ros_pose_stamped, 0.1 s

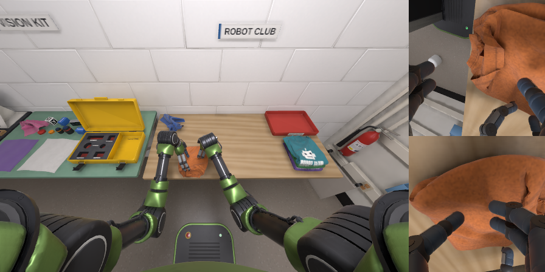R 573 24 78, -2 25 -97, -99 15 6, 29, tips 0 -24 146, 12 22 146, -12 23 147. L 491 105 111, -34 -34 -88, 93 5 -37, 100, tips 0 59 146, 12 -58 147, -12 -58 147. Base. Head 0 52. Camera 110 1 856, 61 0 -79, 0 -100 0
right_pose: {position: {x: 0.5731, y: 0.0242, z: 0.0783}, orientation: {x: -0.645, y: 0.754, z: 0.100, w: 0.074}}
right_gripper: {position: 0.0294}
right_thumb: {thumb_x: 0.0000, thumb_y: -0.0240, thumb_z: 0.1456}
right_index: {index_x: 0.0115, index_y: 0.0224, index_z: 0.1461}
right_middle: {middle_x: -0.0115, middle_y: 0.0227, middle_z: 0.1466}
left_pose: {position: {x: 0.4913, y: 0.1045, z: 0.1111}, orientation: {x: -0.644, y: -0.725, z: 0.245, w: 0.014}}
left_gripper: {position: 0.1001}
left_thumb: {thumb_x: 0.0000, thumb_y: 0.0592, thumb_z: 0.1456}
left_index: {index_x: 0.0115, index_y: -0.0581, index_z: 0.1467}
left_middle: {middle_x: -0.0115, middle_y: -0.0579, middle_z: 0.1466}
base: {forward: 0.0000, left: 0.0000, turn_left: 0.000}
head: {pan: 0.001, tilt: 0.908}

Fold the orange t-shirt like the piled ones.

right_pose: {position: {x: 0.5767, y: 0.0241, z: 0.0771}, orientation: {x: -0.644, y: 0.755, z: 0.097, w: 0.077}}
right_gripper: {position: 0.0299}
right_thumb: {thumb_x: 0.0000, thumb_y: -0.0238, thumb_z: 0.1451}
right_index: {index_x: 0.0115, index_y: 0.0234, index_z: 0.1464}
right_middle: {middle_x: -0.0115, middle_y: 0.0226, middle_z: 0.1468}
left_pose: {position: {x: 0.4932, y: 0.1032, z: 0.1113}, orientation: {x: -0.643, y: -0.725, z: 0.245, w: 0.013}}
left_index: {index_x: 0.0115, index_y: -0.0584, index_z: 0.1466}
left_middle: {middle_x: -0.0115, middle_y: -0.0583, middle_z: 0.1465}
base: {forward: 0.0001, left: 0.0000, turn_left: 0.000}
head: {pan: 0.001, tilt: 0.909}
